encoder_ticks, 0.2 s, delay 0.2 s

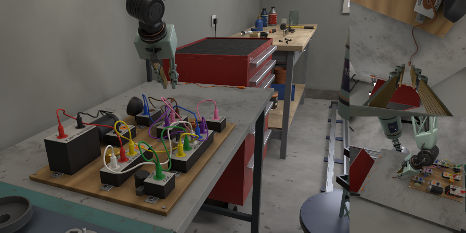R joints -3 58 89 -37 58 -35, 808 -138 101, -26 -53 -81, 90 -43 -2, 22. Torso joints 260. Base. Camera 1008 1031 397, -17 -92 -34, -98 20 -5
2017,2707,3063,1624,2713,1647,22,260,0,0,2048

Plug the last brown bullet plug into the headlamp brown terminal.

1987,2789,3010,1519,2833,1725,22,260,0,0,2048
